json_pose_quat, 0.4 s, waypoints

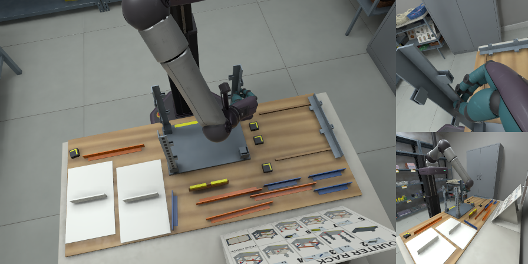R 389 154 190, -84 1 -55, 7 99 -9, 0, tips 14 39 124, 24 52 125, 6 54 125, -10 43 57, -22 42 51. Base. Camera 933 -48 992, -47 4 -88, 19 98 -5
{"arm": {"position": [0.389, 0.154, 0.190], "rotation": [0.476, -0.054, -0.878, 0.023], "gripper": 0.000, "thumb": [0.014, 0.039, 0.124], "index": [0.024, 0.052, 0.125], "middle": [0.006, 0.054, 0.125], "ring": [-0.010, 0.043, 0.057], "little": [-0.022, 0.042, 0.051]}, "base": [0.000, 0.000, 0.000]}

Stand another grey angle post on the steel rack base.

{"arm": {"position": [0.390, 0.154, 0.167], "rotation": [0.477, -0.048, -0.877, 0.027], "thumb": [0.016, 0.047, 0.122], "index": [0.023, 0.049, 0.124], "middle": [0.006, 0.050, 0.123], "ring": [-0.011, 0.042, 0.056], "little": [-0.021, 0.041, 0.052]}}
